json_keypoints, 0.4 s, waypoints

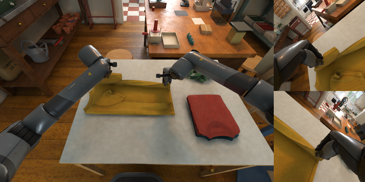R 631 -168 793, 0 0 -100, 100 -1 0, 0, tips 15 35 125, 24 50 125, 6 51 125, -13 48 121. L 637 162 854, 0 0 -100, -100 1 0, 0, tips 16 -38 125, 24 -52 125, 6 -52 125, -13 -47 121. Base. Head 0 52. Camera 125 0 1354, 62 0 -79, 0 -100 0
{"right": {"points": [630.8, -168.2, 913.4, 620.6, -167.5, 793.4, 640.6, -167.8, 793.4], "thumb": [15.4, 35.3, 124.6], "index": [23.7, 49.9, 124.7], "middle": [5.6, 50.7, 125.4], "ring": [-12.6, 47.6, 121.1]}, "left": {"points": [637.7, 161.6, 973.8, 627.4, 161.8, 853.8, 647.4, 161.7, 853.8], "thumb": [15.7, -37.8, 124.8], "index": [23.9, -52.2, 125.4], "middle": [5.6, -51.5, 125.2], "ring": [-12.6, -47.4, 120.7]}, "base": [0.0, 0.0, 0.000], "head": [-0.001, 0.906]}

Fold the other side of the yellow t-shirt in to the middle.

{"right": {"points": [614.0, -168.2, 910.7, 603.5, -167.6, 790.7, 623.5, -167.8, 790.6], "thumb": [18.1, 54.4, 118.5], "index": [22.7, 41.5, 121.5], "middle": [5.6, 45.1, 122.5], "ring": [-13.1, 48.0, 121.1]}, "left": {"points": [591.0, 161.6, 957.8, 580.0, 161.9, 837.9, 600.3, 161.7, 837.7], "thumb": [18.1, -56.1, 118.8], "index": [22.9, -41.3, 121.5], "middle": [5.6, -46.5, 122.6], "ring": [-13.1, -47.8, 120.4]}, "base": [0.1, 0.0, 0.000], "head": [0.001, 0.906]}
